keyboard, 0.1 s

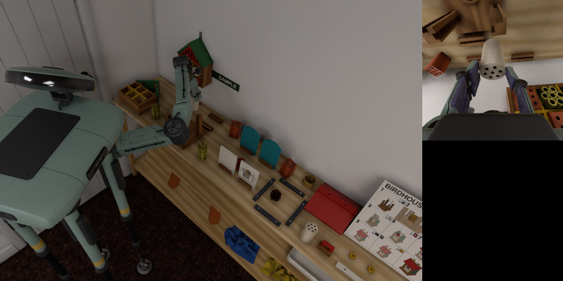R -34 980 1253, 25 93 25, -65 -3 76, 51. Base. Camera 1187, 4 73 68, 100 -6 0

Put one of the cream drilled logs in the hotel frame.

> a21 r3 w12 q4 x10
